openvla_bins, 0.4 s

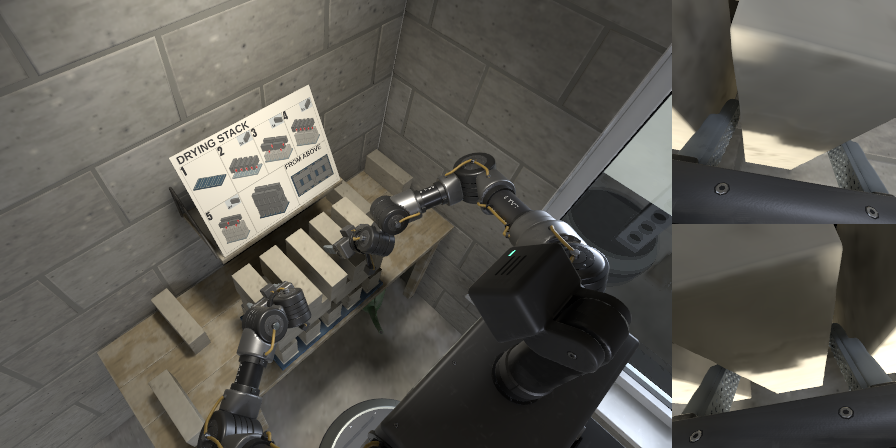R 6 51 1272, -47 3 88, -74 54 -41, 74. L -198 200 1158, -47 4 88, -73 54 -41, 74. Base. Camera 2068, 5 -56 -83

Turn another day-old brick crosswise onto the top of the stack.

128 119 118 128 128 128 171 128 120 119 128 128 128 171 128 128 128
